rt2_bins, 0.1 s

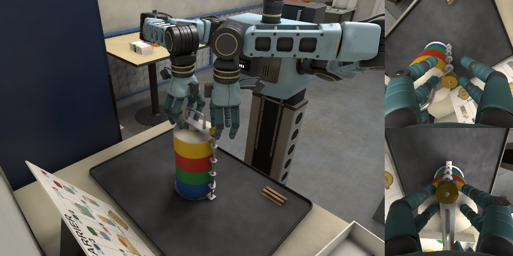R 458 18 233, 1 2 -100, -100 0 -1, 38, tips 19 -27 131, 19 27 131, -19 27 130, -19 -28 131. L 443 148 255, 0 0 -100, 62 79 0, 34, tips 19 25 131, 19 -25 131, -19 -25 131, -19 24 131. Base. Camera 891 513 629, -57 -61 -55, -73 69 0

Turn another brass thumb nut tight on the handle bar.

0 128 128 128 128 128 128 169 128 128 128 128 128 128 128 128 128 128 128 128 129 128 128 128 128 128 178 128 128 128 128 128 128 128 128 128 128 128 128 128 128 128
